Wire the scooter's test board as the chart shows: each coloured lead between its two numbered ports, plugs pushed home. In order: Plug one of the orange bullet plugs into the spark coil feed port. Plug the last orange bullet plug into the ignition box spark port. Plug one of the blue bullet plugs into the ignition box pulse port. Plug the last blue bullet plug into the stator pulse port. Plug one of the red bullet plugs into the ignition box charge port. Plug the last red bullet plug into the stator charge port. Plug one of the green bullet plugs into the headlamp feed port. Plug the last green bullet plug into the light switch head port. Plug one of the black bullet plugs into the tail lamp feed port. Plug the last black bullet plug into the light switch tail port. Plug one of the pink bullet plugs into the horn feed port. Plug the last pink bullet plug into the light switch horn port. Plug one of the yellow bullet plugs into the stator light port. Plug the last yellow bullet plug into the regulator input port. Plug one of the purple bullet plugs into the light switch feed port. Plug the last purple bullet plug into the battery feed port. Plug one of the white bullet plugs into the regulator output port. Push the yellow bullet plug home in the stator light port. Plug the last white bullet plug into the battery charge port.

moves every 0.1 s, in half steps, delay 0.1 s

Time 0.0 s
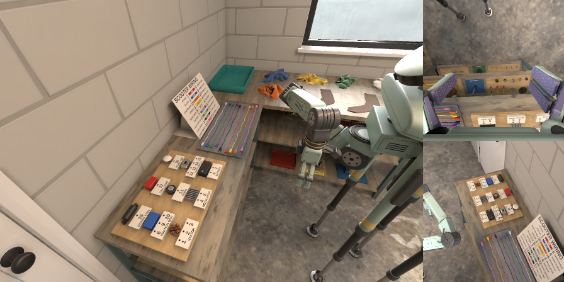C540 R577645378500600500459500409120e588610463

hold
B504498501
B516494505
B531489510
B545485514
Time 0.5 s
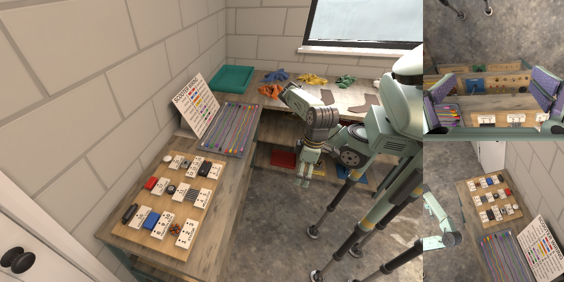C540 R575644379500600500459500409120e586610464

B553482517
B555481517
B551482516
B540486513
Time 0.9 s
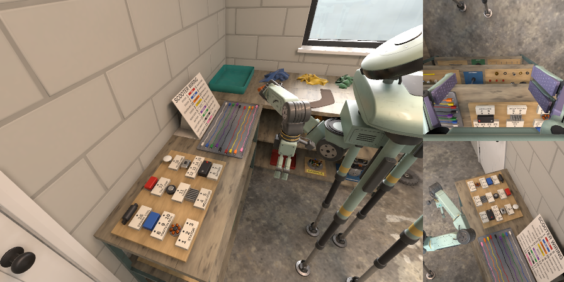C540 R558645389500600500464500407120e567610474

B525491509
B510497504
hold
hold
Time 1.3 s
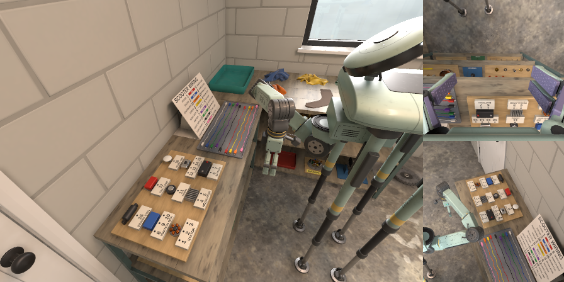C540 R551645393500600500466500406120e555610479

hold
hold
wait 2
E506503
E517509
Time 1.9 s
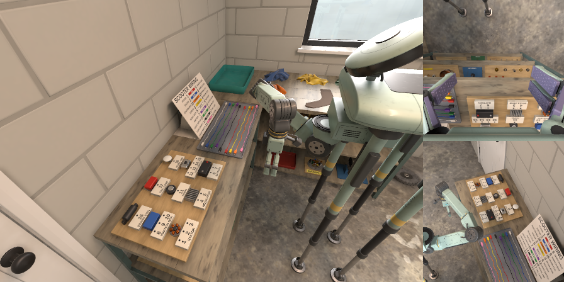C540 R551645393500600500466500406120e555610479

E524514
E521512
hold
hold
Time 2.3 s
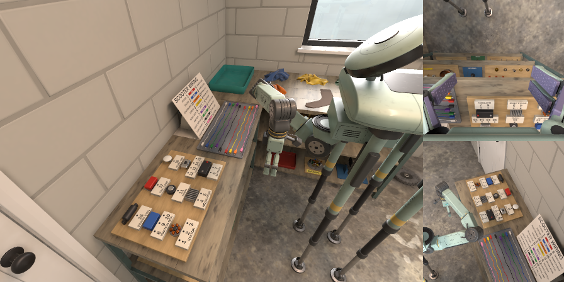C540 R551645393500600500466500406120e555610479

hold
hold
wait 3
R500492500497504497500
R499474503492514490500
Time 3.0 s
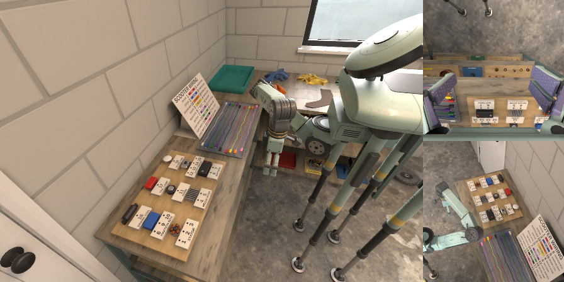C540 R551644393501600499465500406120e555610479

R496448508483526483500
R494418513475536473500e531500531
R491388521465544464500e540500539
R492360531457548458500e548500542
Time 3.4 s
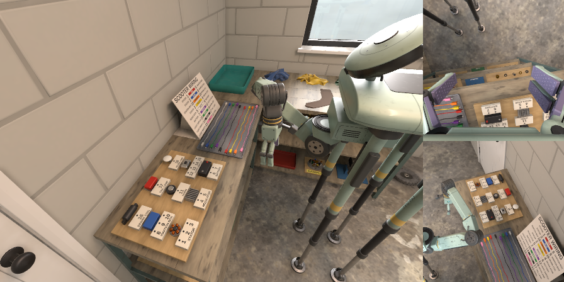C540 R550631395514598485447494416120e558610483

R495346544452546456500e550504543
R498336558450542457500e554504542
R502334570449538459500e553502538
R508352574453528466500e546502532
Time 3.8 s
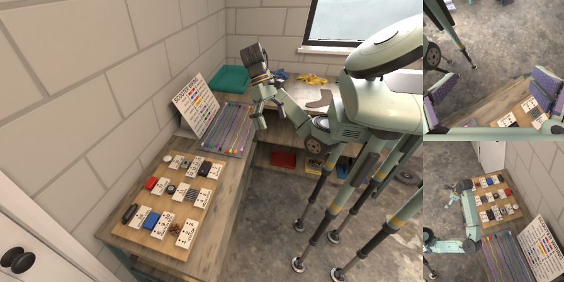C540 R549596406530576443419490443120e572610493

R511374570460520472500e539504526
R513410557472512481500e527500516
R509452531484506491500
R504482511
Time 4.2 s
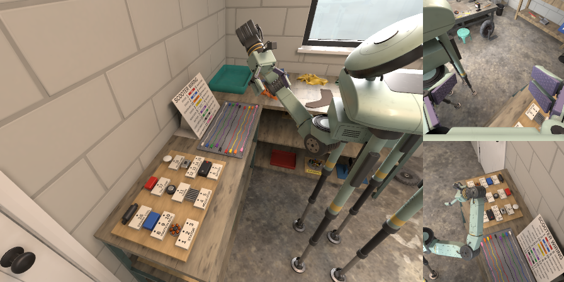C540 R551576418532557425412490454120e578610497

hold
hold
R500500500499500498500
hold
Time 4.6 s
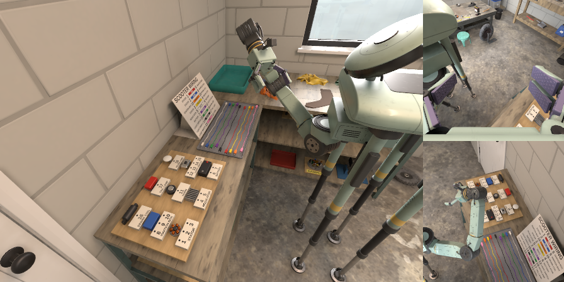C540 R551575418533556424411490455120e578611498

R504494499497498499500
R511482494496494500500e484498491
R519464493491490499500e471502485
R528448494485484499500e456506478
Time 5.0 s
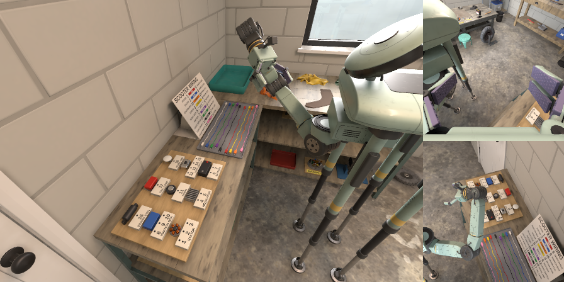C540 R553572417536554424413489452120e575611496

R538434499480478499500e444510470
R545424507477472496500e434512460
R547420517474468493500e429514452
R549418533471462490500e423516443
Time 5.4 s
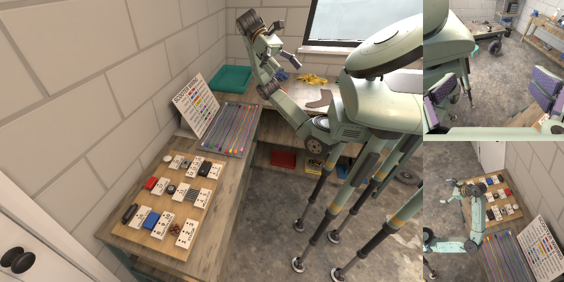C540 R562557419551541424423482439120e563613488

R542422550471458485500e422520435
R531430565470454483500e422520427
R518442577472450483500e423522420
R500456581474450482500e431522419
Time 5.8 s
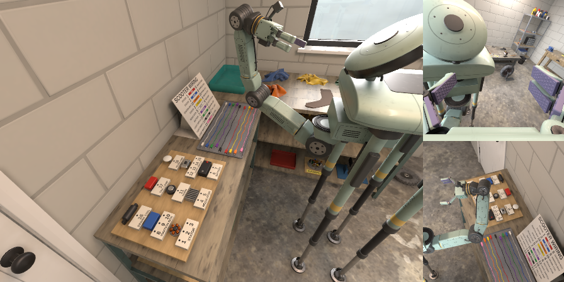C540 R568543429573523435440476424120e551615478

R484468583476450481500e440522418
R469482578480452482500e449520421
R458492571483456483500e457518424
R456498559486460486500e467514433
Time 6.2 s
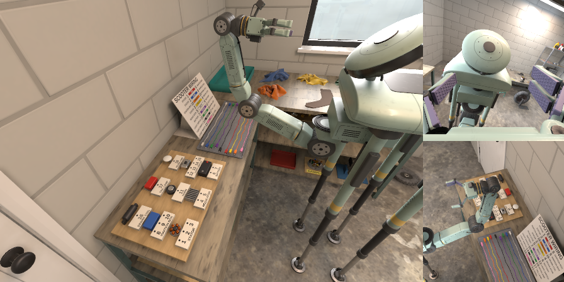C540 R563538447593503464466469411120e537620458

R459504545490468489500e473510446
R470504528493476494500e485510459
R480504516496486495500e489504476
hold
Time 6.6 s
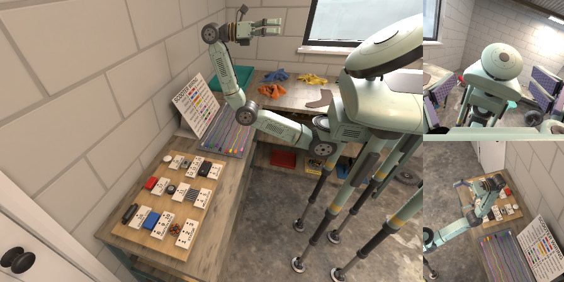C540 R556539454598496480480465408120e533622450

hold
hold
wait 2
R502500499
hold
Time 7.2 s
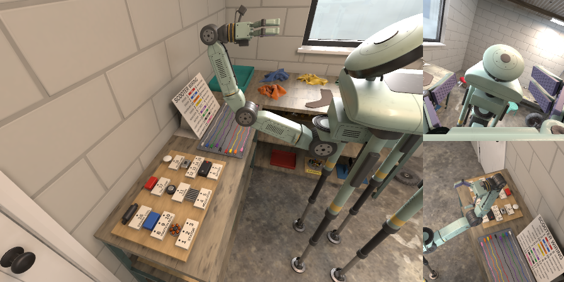C540 R556538454598495481480465408120e533622450

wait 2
R503500501501498502500
R511504507500494504500
R527508516500486511500
R543516531500474517500e492494467
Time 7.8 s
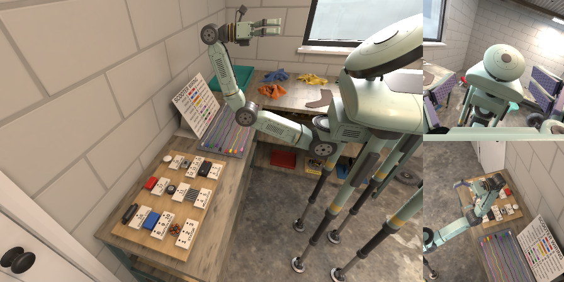C540 R558539455599497484484465408120e533622449

R555528546501464525500e489490448
R560546563502456535500e490486438
R555566580501452544500e493484428
R540592592498448552500e494484415
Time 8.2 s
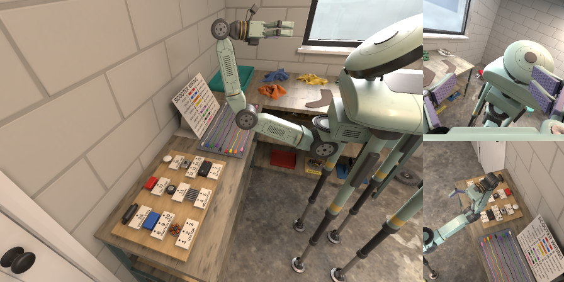C540 R569546466598518510515465407120e531620437

R517620598495446562500e499484404
R485646593491448567500e505482398
R455670581487454573500e511482391
R426684553481462575500e517486391
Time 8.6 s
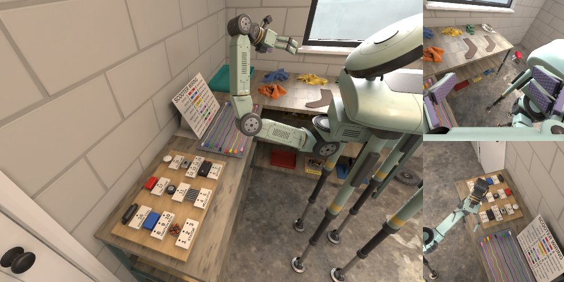C540 R571572485573557539559478422120e532617417

R402698524473468576500e525482390
R390694485466478568500e532482396
R385690453459486562500e539482398
R391676425456492555500e542484407
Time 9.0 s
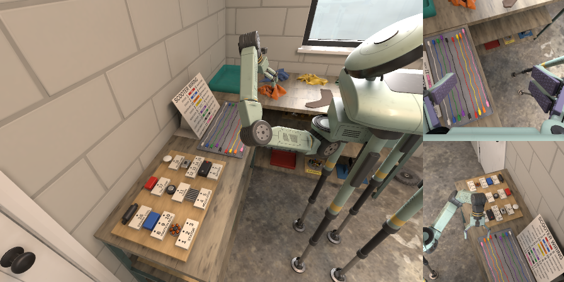C540 R552612488528590533578499437120e537614396

R405658405455498546500e544486418
R425636396456502536500e544486428
R443614398460504525500e542486440
R459590406466506519500e537488450
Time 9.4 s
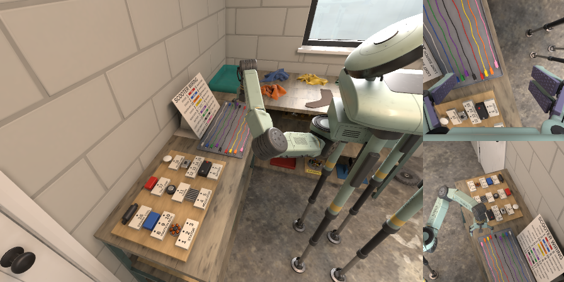C540 R534643469500600504578503437120e546613381

R473566422473506512500e529490464
R485544444479504508500e519494476
R493524470489502504500e511496490
R498510488
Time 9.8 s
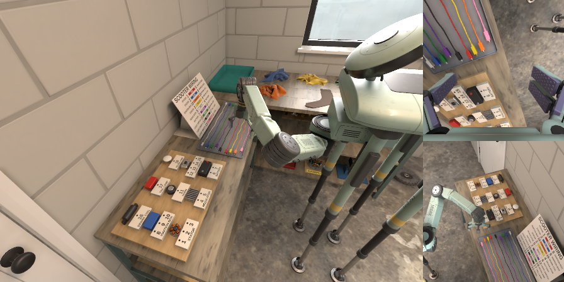C540 R529655455492599487575498434120e550612375

hold
hold
hold
hold
R499502503498498501460
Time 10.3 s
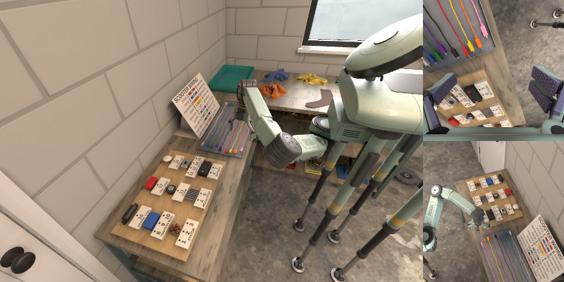C540 R529656454492599486575497434120e551611375

R498508505498496501460
R495514510496492501460
R493520511495488504460
R495524515493486505460
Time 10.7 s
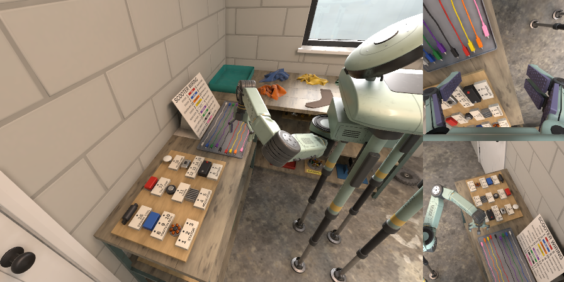C540 R528659456491598483579497438100e549610378

R495524515495486504460
R494524517496486506460
R493524515494486507460
R495526515493486505460
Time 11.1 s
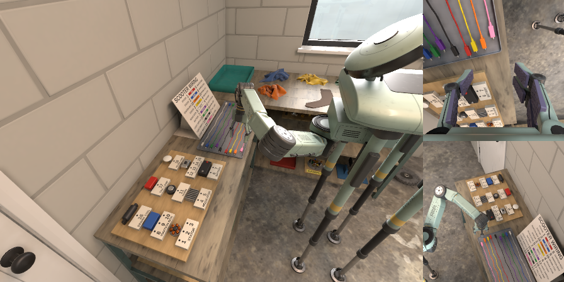C540 R527664459489597478585497447063e547608383

R495526517495486504460
R495526517496486506466
R493524515494486507500
R493524515493486505500
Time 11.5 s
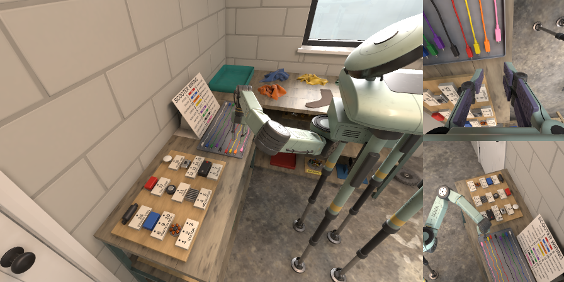C540 R526669462489596473590498456027e544607389

R495524515495486504500
R495524515497488503500e479518525
R495524517497490503500e472536521
R495526515497494503500e475534520
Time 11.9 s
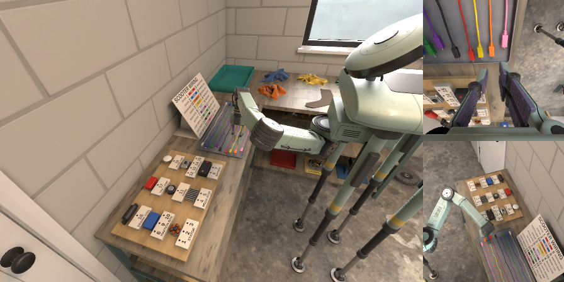C540 R525674465489594469593499464020e540610395

R495524515
R496516512
R496510508
R499506503
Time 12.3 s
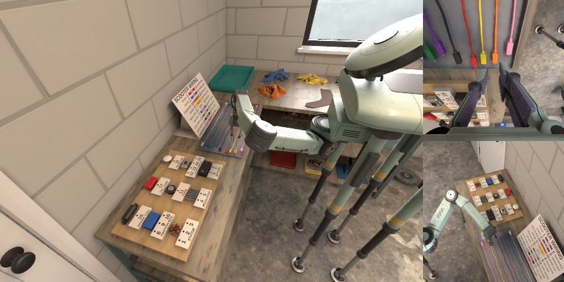C540 R524678468489594468594499465020e537613398

hold
R500500500500498500500
hold
R500500500500500500500
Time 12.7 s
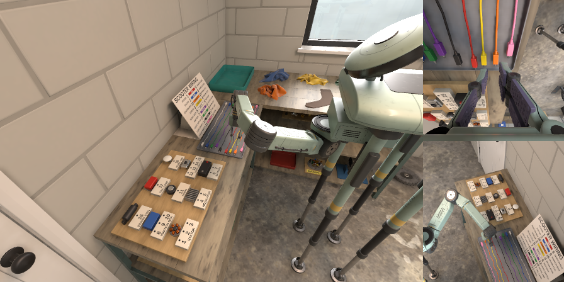C540 R524678468489594468594499466020e537614398

R500502500
R502512499
R504526500
R508542499
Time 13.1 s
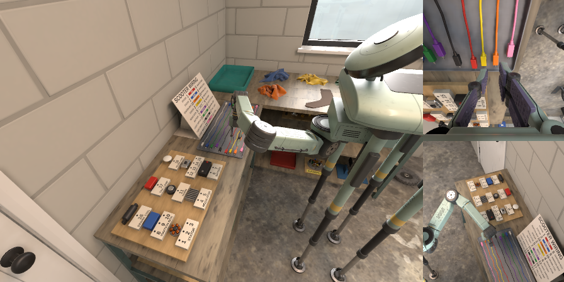C540 R524680468489594468594500466020e537614398

R508550499
R504544500
R502536499
R500522500
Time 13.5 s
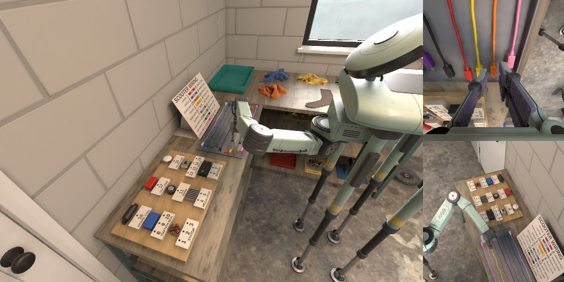C540 R525690468489594467594500466020e535618398

R502514499
hold
hold
hold
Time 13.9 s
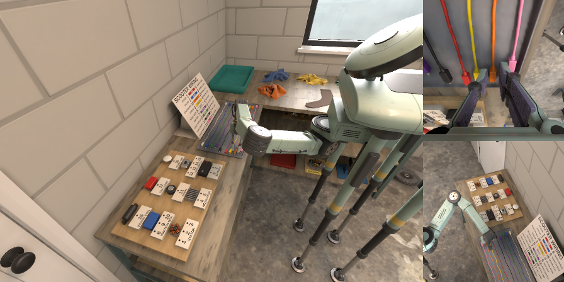C540 R526692468489594468594499466020e535619398

R500500500501500502487
hold
hold
hold
hold
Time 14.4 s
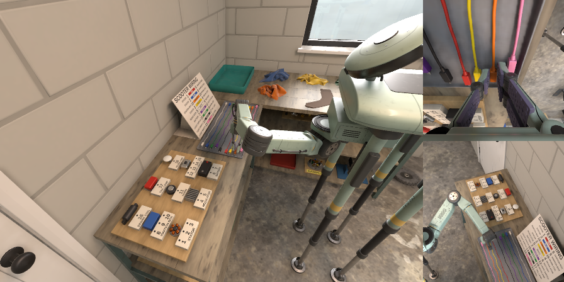C540 R526692468488594468594500466013e535619398

hold
hold
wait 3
R499486498502500499500
R497468493504498500500
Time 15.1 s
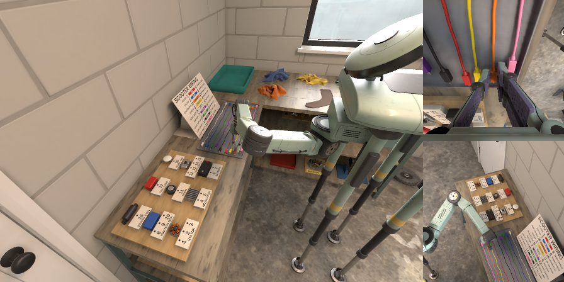C540 R526692468488594468594500466012e535619398

R492444479508492504500
R487428464513488506500
R481422448520484508500
R477424432523482511500
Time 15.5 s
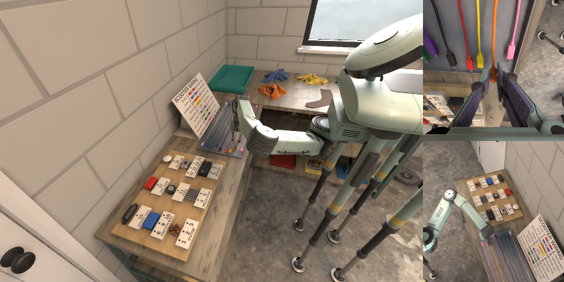C540 R524681464487595473595505470012e540615391

R472430419526480512500
R470436413526480512500
R468446409525480510500
R466452404524480512500
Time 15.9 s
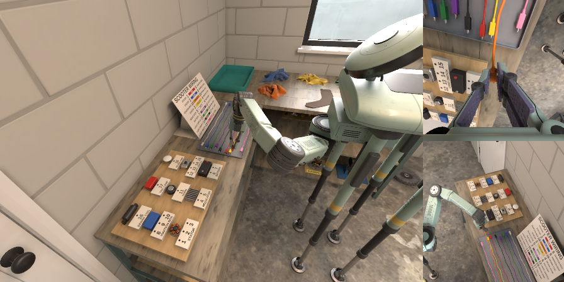C540 R518665446481598491598518487012e559615363

R466460402524480512500
R464466398526480512500
R464474396526480512500e576562434
R463480394526480512500
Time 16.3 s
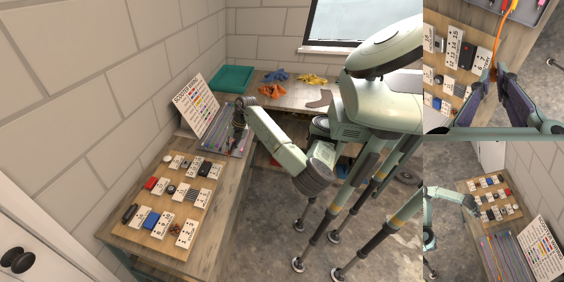C540 R511657425473596505596526505012e576625347

R463488394526480512500
R465494394526480512500
R465498395524480512500
R465500394524478512500
